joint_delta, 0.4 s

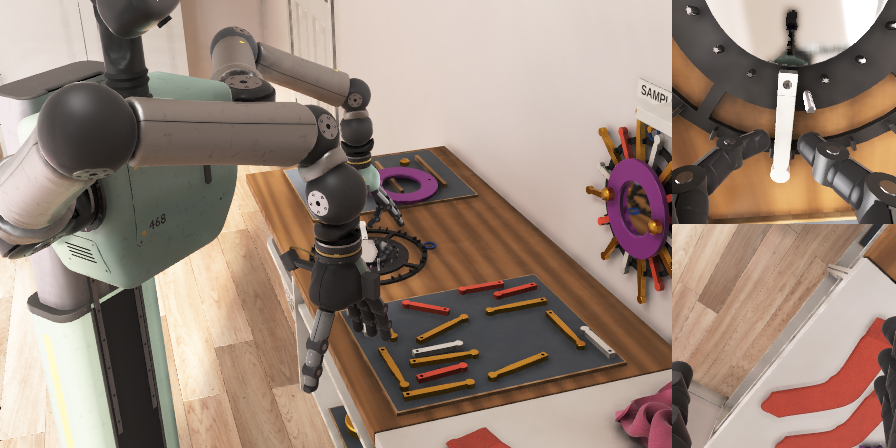R joints 127 20 -114 109 -69 29 86, 479 -74 269, 0 0 -100, 0 100 0, 126, tips 0 -75 145, 23 74 147, 0 74 147, -23 74 147. L joints 82 137 -110 101 -62 1 90, 26 682 39, 2 2 -100, -80 -60 -3, 19, tips 0 19 145, 23 -87 141, 0 -17 147, -23 -87 141. Torso joints 697. Base. Camera 1048 -889 939, -52 74 -43, 83 56 -4

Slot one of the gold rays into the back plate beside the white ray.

R501500500499499502499500 L475491558594465490524511t500505500i500486490m500496500r500486490 T499 B500500500
